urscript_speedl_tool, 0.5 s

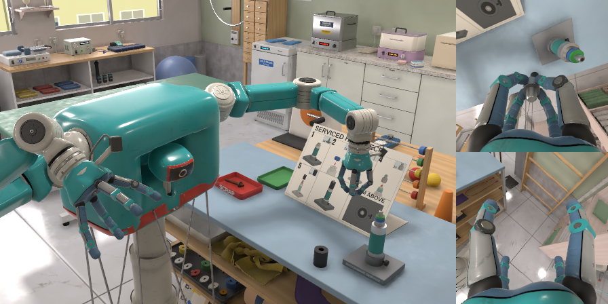R -173 422 685, 71 64 -30, -59 31 -74, 126, tips 0 -73 123, 72 0 123, 0 72 123, -72 0 123. L 374 641 1223, 1 100 -1, 91 -1 -41, 20, tips 0 16 123, 17 0 123, 0 -18 123, -17 0 122. Base. Camera 869, 0 39 92, 100 0 0

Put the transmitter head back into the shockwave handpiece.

speedl(in_tool([0.000, 0.000, 0.001, 0.00, 0.00, 0.00]), a=5) # right
rq_move(0) # right
set_thumb([0.000, 0.000, 0.000]) # right
set_index([0.000, 0.000, 0.000]) # right
set_middle([0.000, 0.000, 0.000]) # right
set_ring([0.000, 0.000, 0.000]) # right
speedl(in_tool([-0.071, 0.154, -0.002, 0.02, 0.01, -0.09]), a=5) # left
rq_move(243) # left
set_thumb([0.000, 0.000, 0.000]) # left
set_index([0.000, 0.000, 0.000]) # left
set_middle([0.000, 0.000, 0.000]) # left
set_ring([0.000, 0.000, 0.000]) # left
set_base([0.000, 0.000, 0.000])
